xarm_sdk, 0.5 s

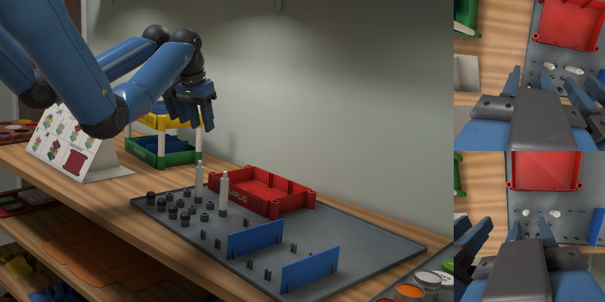R 646 -52 234, 34 4 -94, 11 -99 -1, 38. L 658 58 235, 34 -4 -94, -10 -100 1, 38. Base. Camera -220 -1004 527, 68 68 -27, 71 -70 6
right.set_servo_cartesian([646.2, -52.1, 234.5, -179.6, -19.9, 6.1])
right.set_gripper_position(341)
left.set_servo_cartesian([657.5, 57.6, 234.6, 179.7, -20.1, -5.5])
left.set_gripper_position(348)
base.move(0.0, 0.0, 0.0)

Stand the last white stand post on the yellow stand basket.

right.set_servo_cartesian([646.3, -51.1, 234.5, -179.7, -19.9, 6.1])
left.set_servo_cartesian([657.6, 58.4, 234.5, 179.6, -20.1, -5.5])
base.move(-31.3, -72.2, -0.1)
